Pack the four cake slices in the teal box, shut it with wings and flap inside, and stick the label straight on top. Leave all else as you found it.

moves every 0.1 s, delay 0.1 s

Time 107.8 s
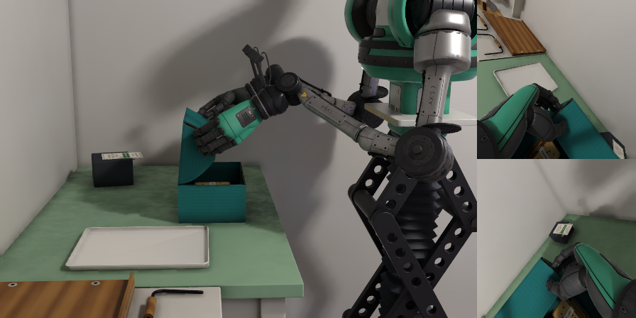C513 R478560645436542435442529576026t518526624i521567625m504567625r488575622l473586609e592562696 L480560593430542558550471581028t517476624i521434625m504433625r487418622l472413609e588561536

Rr500499500 Lr500501500
hold
Rt498503500m500498500r500499500
Lr500501500l500501500
R499503496t498502500i500499500m500499500r500498500l500495501 L498504504499501500500i499501500m500499500r500504500l500505501
R500503494501499500500t498500500i500501500m500502500r500497500l500489500 L500504505498501501500i499498500m500498500r500508500l500511501
R504505495503499502500t497499500i500502500m500502500l500486500e504500503 L503506505497501502500i500497500m500497501r500510500l500511500
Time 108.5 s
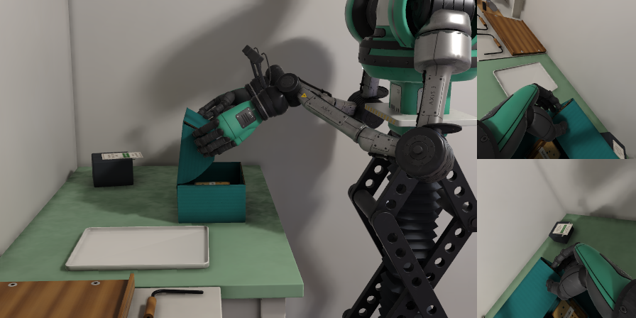C513 R478560644436542436442529576026t518526624i521567625m504567625r488572622l473584610e593562695 L480560593430541558551472581028t517476624i521434626m504433625r487421622l472416610e588561536

R508507496505498504500t497498501i499502500m500502500 L507508503495501503500t497500501i500497500
R510509498506498505500 L510510502493501504500m500499500l500504499
R512510498507498506500t496499501i499499500 L512511502492501505500t495499501l500503500
R513512498508499507500 L513513502491500505500t495499500e513499495
R513514498509499508500t496500500i500498500 L512515502490500506500t494498499i500501499
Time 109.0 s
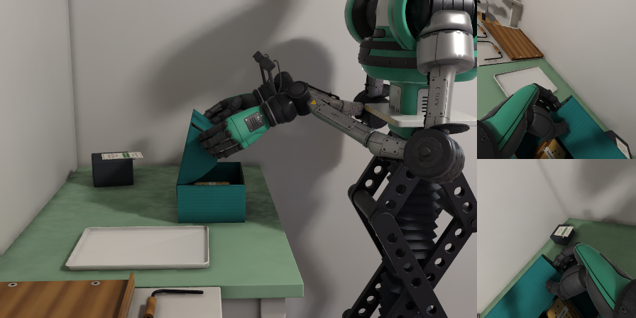C513 R483563644434542438439517577032t517524625i521571625m504569625r488570622l473572610e599562698 L484563594428542555554483583032t518477625i521430626m504431625r488430622l472427609e593562534

R513515499509499508500i500497500 L512516501490499507500
R513515499509500508500t497502499i500496500 L512516501490498507500i500503499
R512515498508501508500 L512515502490498507500t497497499
R512515497508502508500t499502499i500495499e520499487 L511516502491498506500i500504500
R511516498509502507500t500502499e519499486 L511517502491497506500t499497499i500501499
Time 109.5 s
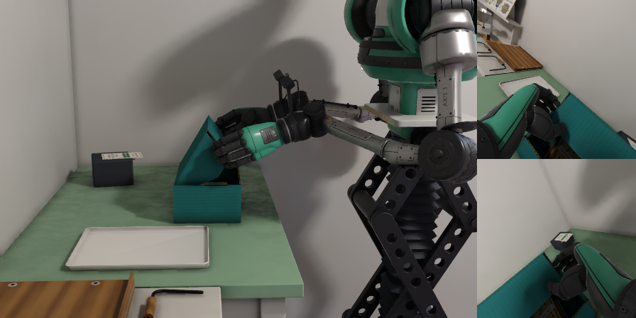C513 R490570644428541445438496578033t513523625i521571626m504570625r488570622l473572610e612561694 L491570595422541546552504585033t514477624i521428625m504431625r488430622l472428610e600562534

R510516498508502507500e517499484 L509517502491496506500t501495499i500503499m500501500r500504500l500504500
R509516497508503507500t501501500i500495499e514499484 L508516502491496506500t502492499
R507516497507503506500t502500501i500495499 L507515502492496505500t502493499i500505500
R506515498506503505500 L506514502493496504500m500501500
R505513498506503505500i500494499 L504513502494496504500r500501500
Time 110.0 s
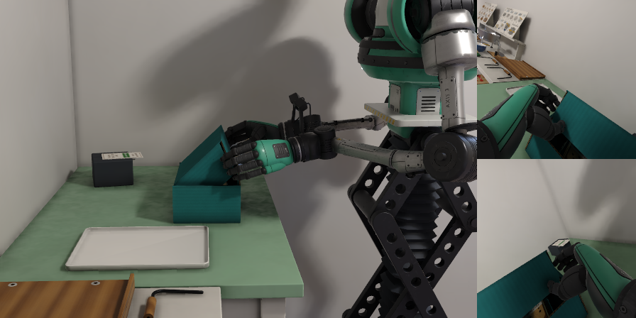C513 R495579644419539456445475579030t514525624i521570626m504570625r488570622l473572610e620560687 L497579595414539533544524586027t515471624i521427625m504432625r488434622l472432610e604563538

R503511497505503504500 L503511502495496503500t501497499i500506499l501501500
R502507498503503503500 L501508501496497502500m500501500r500501500
R501504498 L500504501t500499500i500505499l500501500
Lt500501501i500504500
R500500499i501496499 Lt500502501i500503500m500499500
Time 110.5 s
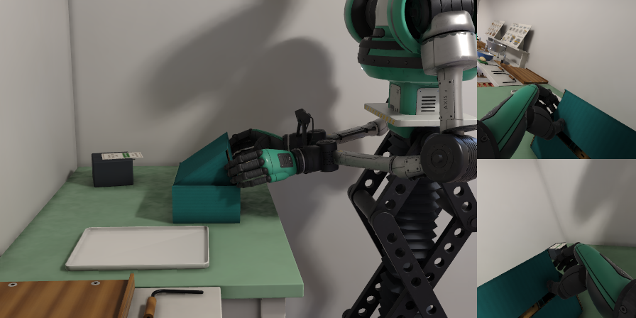C513 R496583644415537463450467580029t515525625i521569625m504570625r488570622l473572610e619561685 L498583595411537526539532586024t515470623i521427626m504433625r488435622l472433610e604564541

hold
R503499503501500500500t500497500i501499499m500503500r500503500l500503499 L503497499499499499500t500503500i500502499r500499500
R513497513503500499500t500491499i500506499m500508500r500508500l500508499 L515485496495498498500t500510501i500496500m500492501r500492501l500492501
R517493526507501497500t500489500i500510500m500509500r500509500l500509500 L522471496489498496500t499520501i500487500m500482501r500480501l499481500
R506489537514503495500t499490499i499509500 L516455504482499492500t500524501i500482500m500481501r500476500l500476498e504500501
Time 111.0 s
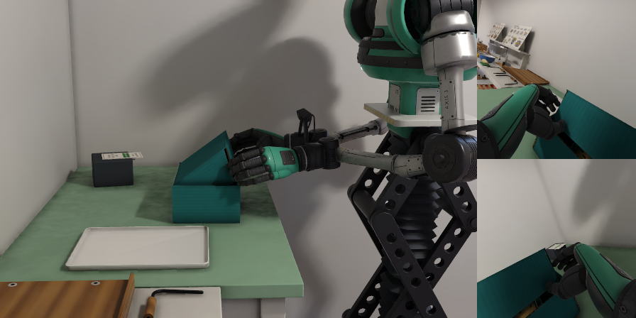C513 R500582648416540464450465579039t516519624i522572625m504575625r488575622l473577609e624557689 L502579594412541523538536585035t515476624i521425626m504428626r488430622l472428611e608563539

R490486541520504493500t500496500 L504448514477501488500t500518500m500485500e491505514
R475486537523505491500 L494453522477505486500m500492499r500491499e483507522
R467487532524505490500t500502500i500501501 L489462526479510484500l501498499e477507525
R464488528524505489500 L487471528481514483500e472505525
R464490527524506489500 L486477527482516483500e460501517
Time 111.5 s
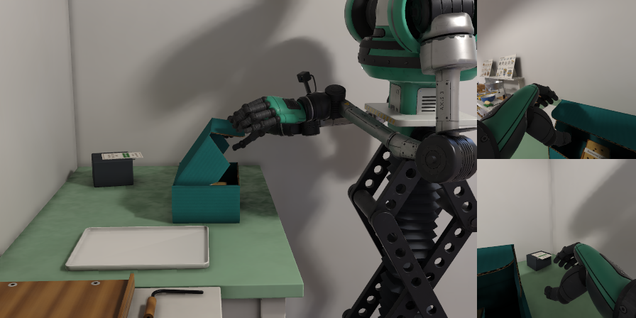C513 R493577667421560487448447567051t515513624i521579625m504579625r488580622l473582609e620559691 L503558602424565510554553566074t515498625i521409626m504409625r487409622l472407608e601565548

R465491527524507490500 L485480525484518484500e452496512
R465492528523507491500 L482482524485519484500e447491507
R465494528522507491500 L480484520486520485500e448487506
R468496527521507492500 L477485516487521486500e452484504
R477498521516505495500 L476487513488522487500e452479497
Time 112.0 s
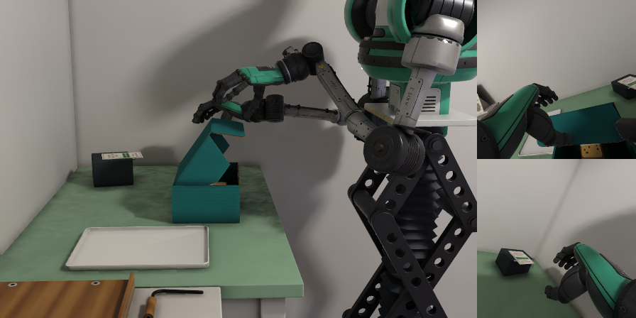C513 R474573683435572524443433548050t515514624i521580626m504579625r488580622l473582609e598563693 L495548615451587507585546527074t515498625i521409626m504408625r487408622l473409609e576563555

R485499514510503497500 L477489509489521489500e454474488
R494499507505502499500 L483496504492516492500e466476484
L489502501495511495500e480483484
R501499499500500500500 L494503499e492492490
hold
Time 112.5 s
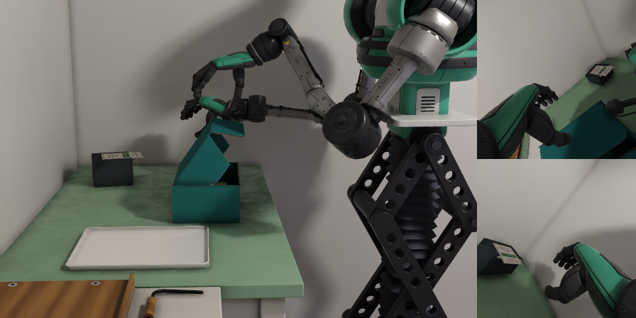C513 R467573691441571540442429540050t515514624i521580626m504579625r488580622l473582609e589563693 L486545620469595504594531489074t515498625i521409626m504408625r487408622l473409609e556551550

hold
L500500500
R499500501 L500501500500500499500
R498499504 L501504500499500495500e493494497
R497499508 L502507499499500491500e487488495
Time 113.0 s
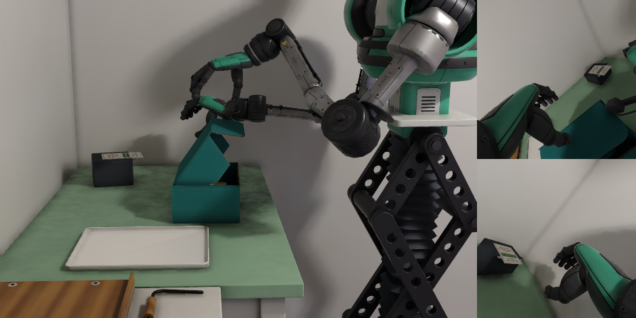C513 R467573691441571540441429540050t515514624i521580626m504579625r488580622l473582609e589563693 L485546620471596504595529488074t515498625i521409626m504408625r487408622l473409609e554550549

R496499510 L502510499498500486500e485486497
R496499511 L503514499498500485500e487489500
R496498510 L503519500499500489500e496496499
R497499507 L503526500499499494500
R499498504 L504533500
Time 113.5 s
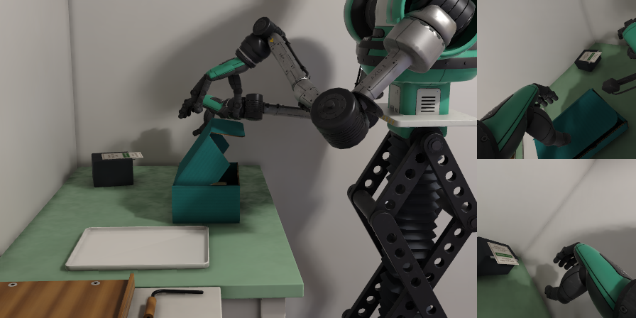C513 R465573696442571539441429540050t515514624i521580626m504579625r488580622l473582609e588563695 L487553619491600501599509488074t515498625i521409626m504408625r487408622l473409609e550546548

L504538499
R500500500 L503536499501500504500
L500530499501500507500
L497524500501501508500
L494521500501500507500t499499500
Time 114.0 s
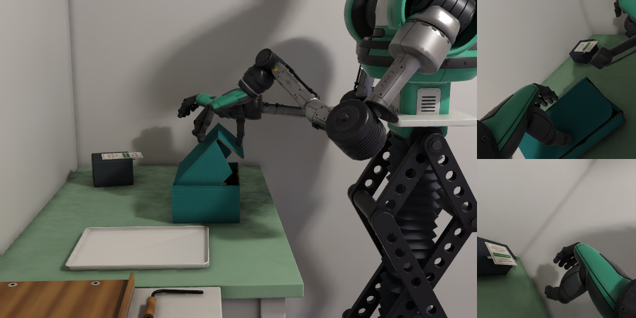C513 R464572697441571540441429540050t515514624i521580626m504579625r488580622l473582609e588562696 L488572619487599501598513489075t516499625i521409626m504408625r487408622l473409609e559552543

L492518500
L491514499t499498500
L493510499t499497500
L497509500500500501500
L501507500501500503500t500496500
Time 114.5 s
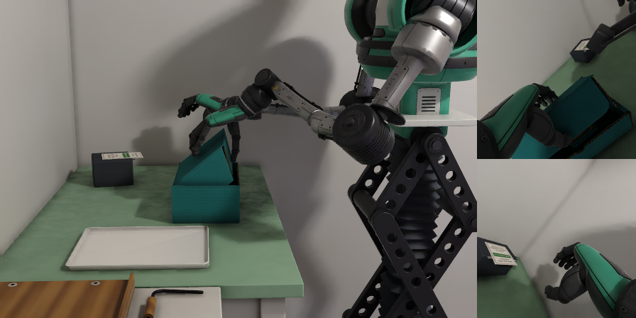C513 R464572697441571540441429540050t515514624i521580626m504579625r488580622l473582609e588562696 L484579619482598502598518489077t515500624i521408625m504408625r487408622l473409609e560553543

L504506500501500504500t500495500
L506507500
L506506500i500503500m500501500
L507506500
L506506500499500495500t500496501i500506501m500504501e498499499
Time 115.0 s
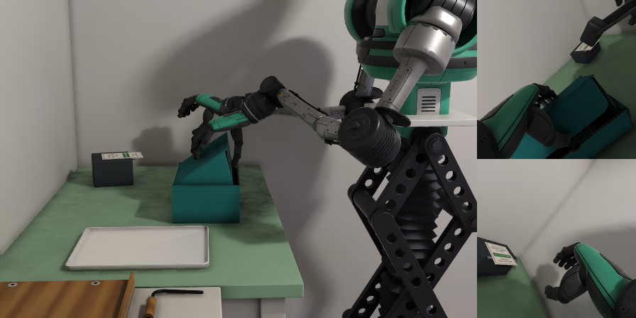C513 R464572697441571540441429540050t515514624i521580626m504579625r488580622l473582609e588562696 L486582619478597503597523489079t515499624i521404625m504405625r487408622l473409609e564554542

L504504500498500488500i500507501m500505500
L503503500498501484500t500495501i500508501m500506500
L503504501498501485500i500505500m500502500r500503500l499500500
L503505501498500486500t500490501i500506501
L503505500499500487500t500489501m500503501
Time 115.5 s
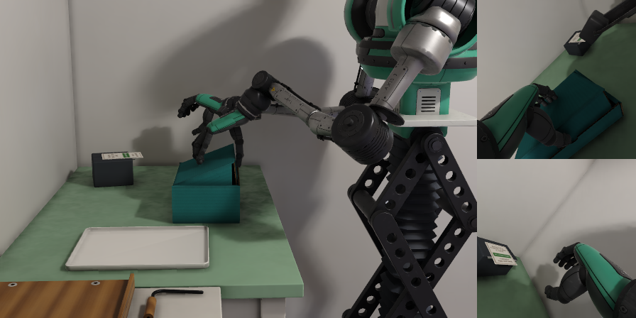C513 R464572697441571540441429540050t515514624i521580626m504579625r488580622l473582609e588562696 L488583619497600500599503488078t515498625i521406625m504404625r487410622l473410609e559552546

L503506500499500489500t500488500i500506501m500504501
L502507500499500491500t500488500i500508501m500506501
L501507500499501492500t500487500
L501509500499501493500t500486500i500509501
L501511500t500485500i500510501m501508501
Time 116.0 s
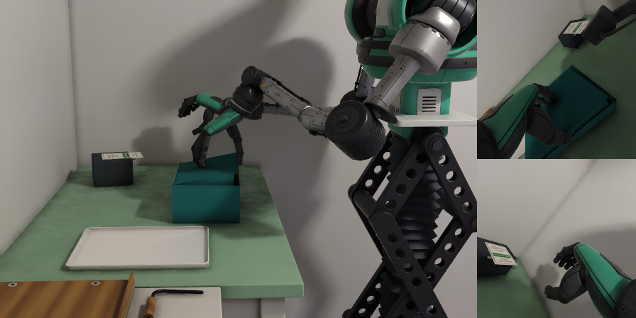C513 R465572697441571540442429540050t515514624i521580626m504579625r488580622l473582609e588562696 L489583619508600500599492489078t516496625i521406625m503401625r487411622l473411609e557551548

Lt500508499i500499499m501506500r500498500l500497499
Lt500514499i500495499m500504500r500497500l500496498
hold
Lm500503501
hold
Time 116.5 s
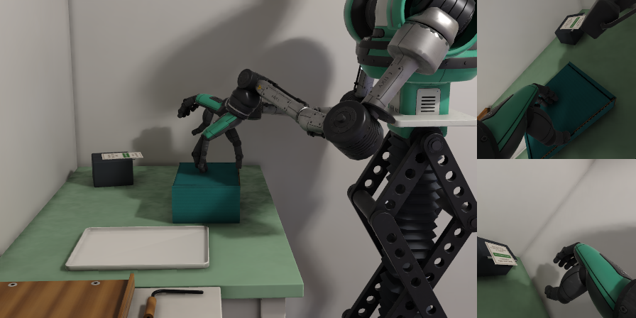C513 R464572697441571540441429540050t515514624i521580626m504579625r488580622l473582609e588562696 L489586619512599499599488488073t515496624i521409625m504408625r487408622l473410609e556552548

hold
hold
R497500500501499500500
R492502500501496500500
R485505500502493500500e494499501
R479508500502490500500e492500499
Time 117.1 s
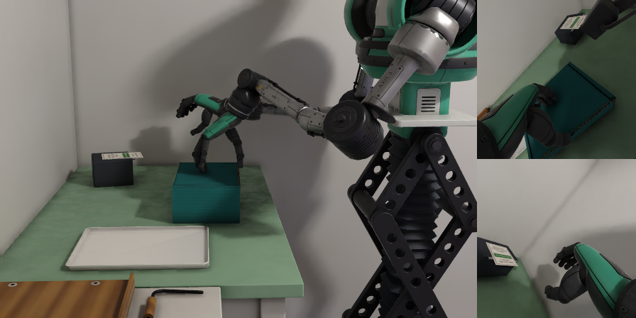C513 R463573697440570539440429537050t515514624i521580626m504579625r488580622l473582609e587562696 L489586619512599499599488488074t515498624i521409625m504408625r487408622l473410609e556551548

R475510499502487500500e490499499
R473512499503485500500e488498500
R471512499503483500500e486497500
R472514499501481501500e485497500
R475513498500480502500e485496500
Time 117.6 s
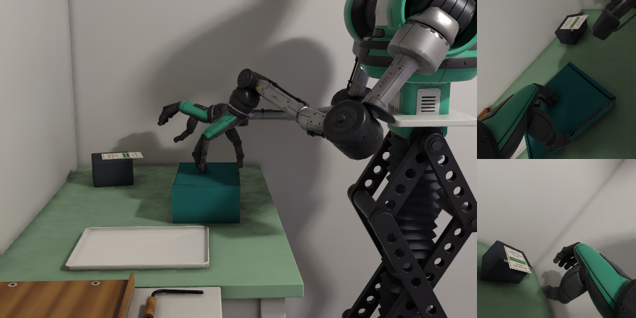C513 R447579696431569524433427515050t515514624i521580626m504579625r488580622l473582609e579561696 L489586619512599499599488488074t515498624i521409625m504409625r487408622l473411609e556551548

R480511498500480502500e485496501
R484509498499480503500
R488507498498482505500
R492504498497484505500
R496502497496485504500
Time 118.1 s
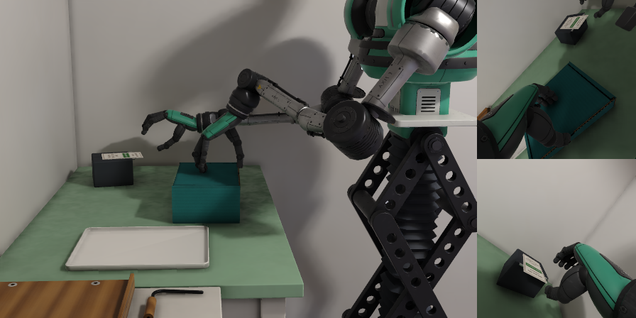C513 R437584694424565500436424495050t515514624i521580626m504579625r488580622l473582609e572559696 L489586619512599499599488488074t515498624i521409625m504409625r487408622l473410609e556552548

R498500498497487504500
R500499499497491504500
R501499499498494503500 Lm501502499
R500499499499496502500
hold
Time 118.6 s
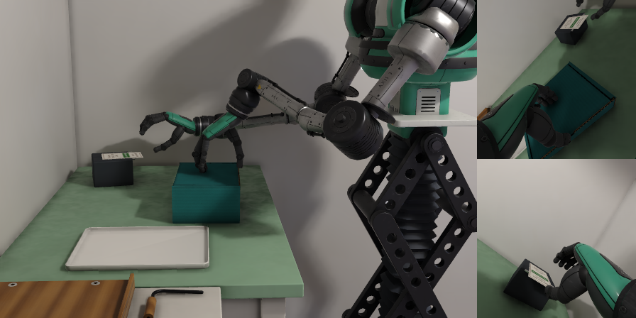C513 R436584692421558480444418486050t515514624i521580626m504579625r488580622l473582609e566557696 L489586619512599499599488488073t515498624i521409625m504410625r487408622l473410609e556552548

Lm500499500
Lm499498501
hold
R499502500 L500499499t500501501i500499501m499497501r500499500l499495498
R494511499 L496492491500503500500t500505500i500495500m500493500r500495500l499493498
R487519497 L490484481501506501500m500492500
R486519495 L482482468502509503500m500496500l499494498
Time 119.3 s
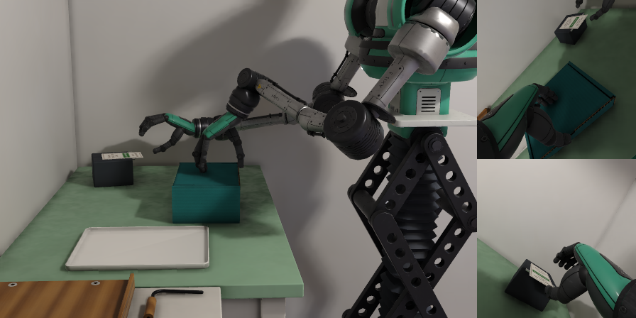C513 R435586692421557480444418485050t515514624i521580626m504579625r488580622l473582609e564556695 L489585618512599499598488487078t515500624i521406626m504407625r487407622l473408608e556551547

R488514495 L477486457503513505500i500499500
R493507497500500500500 L476488453504514505500m500501500e506486459
R498502499 L478488455504513505500
L482488465503510504500
R501500501 L488490478502506503500
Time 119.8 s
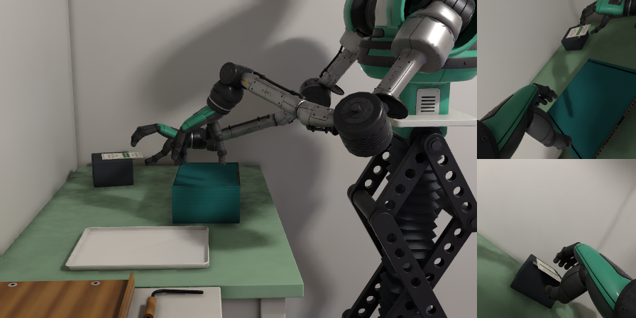C513 R430593690421557479445418486050t515514624i521580626m504579625r488580622l473582609e554552690 L476576594503600502593498463084t515503624i521403625m504403625r487403622l472404606e558544527

L494494490502503501500
L498498497501501500500
hold
hold
R491498497t500503500i500497500m500497500r500497500l500498500
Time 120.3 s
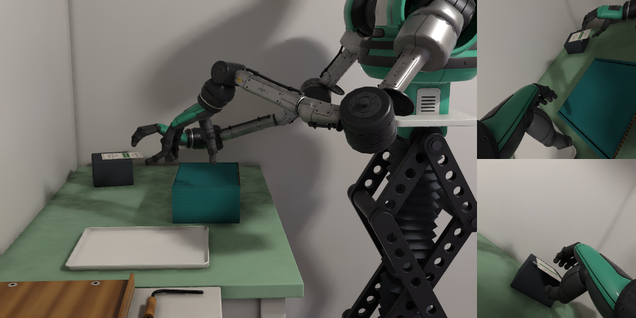C513 R430593690421557479444418486050t515514624i521580626m504579625r488580622l473582609e555553690 L474574591502600504591500459084t515503624i521403625m504403625r487403622l472404607e559543525

R484497495t500505500i500495500m500495500r500495500l500496500
R487497496i500494500m500495500r500495500
R496498499t500504500i500494500m500495500r500495500l500496500
R500498500t500504500i500493500m500495500r500495500l500496500
R501497501i500493500m500495500r500495500l500496500
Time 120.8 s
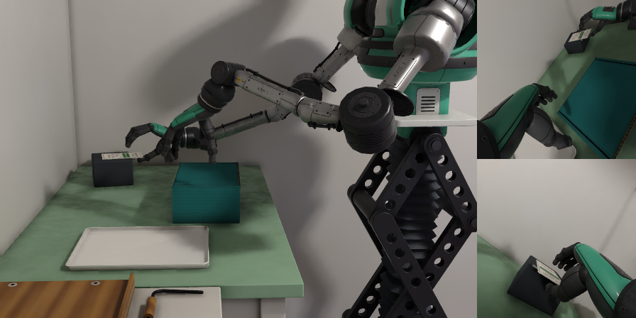C513 R425592689421557479444418486038t515520624i521572626m504573625r488573622l473577609e549549688 L473574591502600504591500459084t515503624i521403625m504403625r487403622l472404607e559543525

Rt500504500i500493500m500495500r500495500l500496500
Rt500504500i500493500m500495500r500495500l500496500
Rt500504500i500493499m500495500r500495500l500496500
Rt500504500i500493499m500495500r500495500l500495500
Rt500504500i500494500m500495500r500495500l500495500
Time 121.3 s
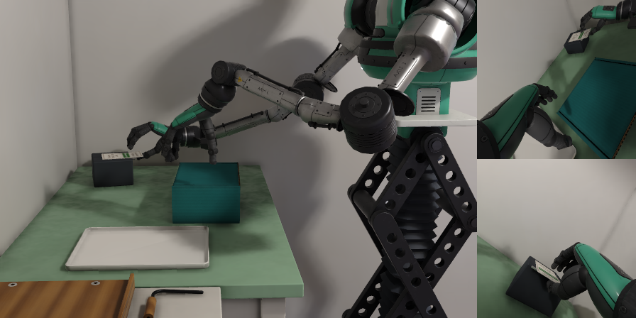C513 R425591689421557479444418486024t515525624i521562626m504565625r488566622l473571609e549549688 L474574591502600504591500459084t515503624i521403625m504403625r487403622l472404607e559543525

Rt500504500i500496500m500495500r500495500l500495500
Rt500504500i500495500m500495500r500495500l500495500
Rt500505500i500494500m500494500r500495500l500495500
Rt500505500m500494500r500495500l500495500
R500499500t500505500i500496500m500494500r500495500l500494500
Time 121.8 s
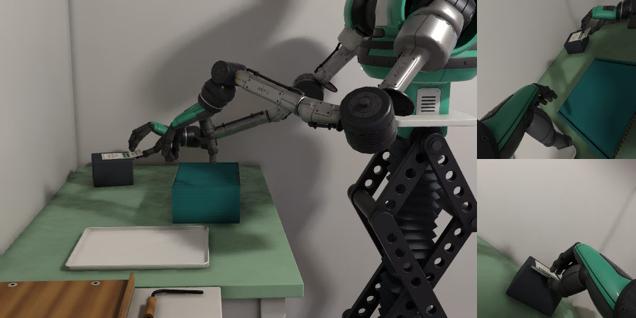C513 R425591689421557479444418486010t515531624i521554626m504557626r488558622l473563609e549549688 L474574591502600504591500459084t515503624i521403625m504403625r487403622l472404607e559543525

Rt499505500m500495500r500495500l500494500
Rt499505500r500496500l500494500
Rt500505500l500495500
Rt500506500
Ri500498499m500498499r500499500
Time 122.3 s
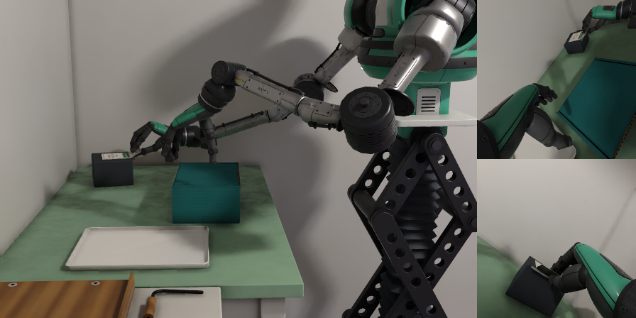C513 R425591689421557479444418486000t515537625i521551626m504551626r488551622l473554610e549549689 L474574591502600504591500459084t515503624i521403625m504403625r487403622l472404607e559543525

Rt500506498i499494498m500496498r500496500l500496500
Rt501511495i499490496m501495497
Rt501515494i499489496m501494497r500497499
Ri499491497r500497499
Rt501516494e502500504
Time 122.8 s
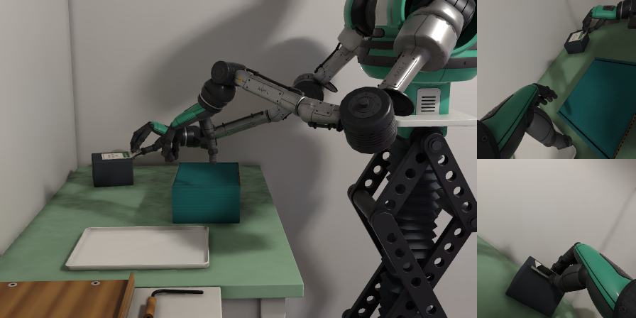C513 R425591689421557479444418486000t515538625i521549625m504550625r487549622l473549610e549549689 L474574591502600504591500459084t515503624i521403625m504403625r487403622l472404607e559543525

Rm500496498e502499509
R501500501t502516494e502497511
Rr501497499e501496511
Re500495511
R500500502500501500500e500495511
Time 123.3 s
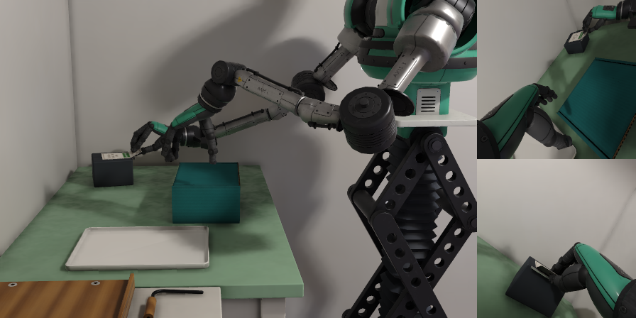C513 R425591688421557479444418485000t515538625i521549625m504549625r487548622l473549610e550547694 L474574591502600504591500459084t515503624i521403625m504403625r487403622l472404607e559543525

Re499494510
Re498494510 L500500500
R500499503m500497499e498493510
Re498493509
R500499503e497492508
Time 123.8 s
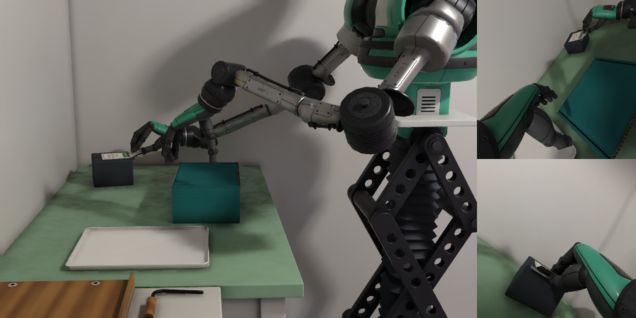C513 R425591688421557479444418486000t515538625i521548625m504549625r488547622l473549610e549545698 L474574590502600504591500459084t515503624i521403625m504403625r487403622l472404607e559543525

Re497492508
R500499504e496491508
R500499504501501501500e496491508
R500495504e497492508 Lt500494500i500505500m500505500r500504500l500504502
R498488503500500501500e502495509 Lt500493500i500506500l500505502
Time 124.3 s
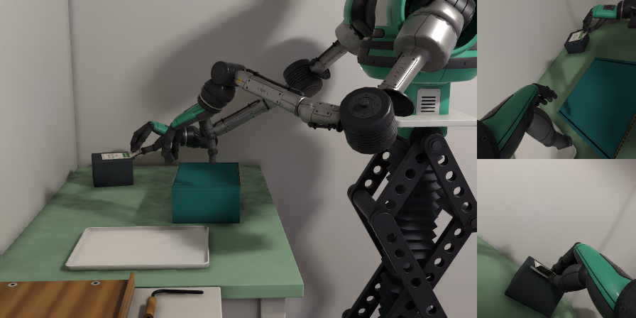C513 R425591688421557479445418485000t516538625i521548625m504549626r488547622l473549610e547541702 L474574590502600504591500459084t515503624i521403625m504403625r487403622l472404607e559543525

R499478499498500504500e507498512 Lt500493500i500505500m500505500r500504500l500505502
R504466498497500508500e516501519 Lt500494500i500506500m500505500r500504500l500505501
R513462490497501511500 Lt500494500i500506500m500505500r500504500l500505500
R526473474497503511500 Lt499494500i500506500m500505500r500504500l500504500
R535487460498505509500t501515495i500494498 Lt499495500i500506500m500505500r500505500l500504500
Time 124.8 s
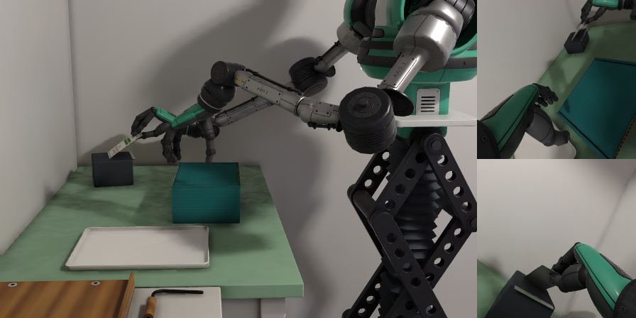C513 R428576686414547479455412489000t515538624i521548625m504550626r488546621l473549610e558544711 L474574591502600504591500459064t515492624i521414625m504412625r488410622l473414609e559543525

R537497454498506507500 Lt500495500i500505500m500505500l500505500
R537501452498507505500 Lt500496500i500505500m500505500r500505500l500505500
R536503453499507504500 Lt500496500i500505500m500505500r500505500l500504500
R537503453499506503500 Lt500496500i500505500m500505500r500505500l500505500
R537501453499505503500e531519469 Lt500496500i500505500m500505500r500505500l500505500
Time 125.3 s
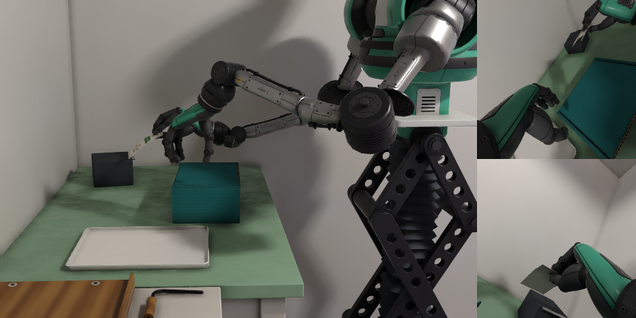C513 R448575662408538489462407496000t515539624i522549625m504550626r488545621l473549610e579561697 L474574591502600504591500459049t515485624i521422625m504420625r488418622l473421609e559543525

R537499454500504502500 Lt500496500i500505500m500505500r500505500l500505500
R537498454500504501500 Lt500497500i500505500m500505500r500505500l500505500
R538496454500503501500m501495497e527507474 Lt500497500i500505500m500505500r500505500l500505500
R538493455500503501500e519503487 Lt500497500i500505500m500505500r500505500l500505500
R537492458500502500500e512501497 Lt500496500i500505500m500505500r500506500l500505500
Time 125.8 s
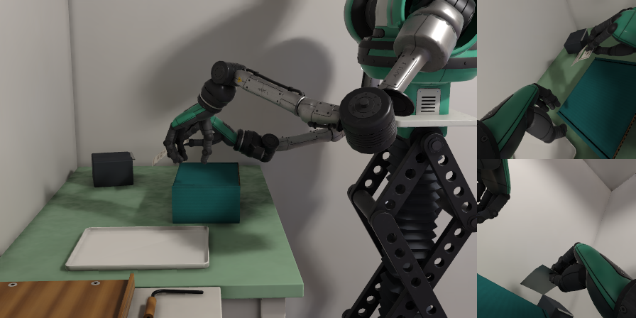C513 R469573637407536496464407498000t515539624i522549625m504550626r488545621l473549610e594566683 L474574591502600504591500459036t515480624i521430625m504428625r488426622l472429609e559543525

R535492461500502499500e509500498 Lt500496500i500505500m500505500r500506500l500505500
R530491467500501499500e506500497 Lt500496500i500505500m500505500r500506500l500505500
R523492475500500499500e502500499 Lt500496500i500505500m500505500r500506500l500505500
R515495484500500499500e499500501 Lt500496500i500505500m500505500r500506500l500505500
R507497492e498500501 Lt500496500i500505500m500505500r500506500l500505500
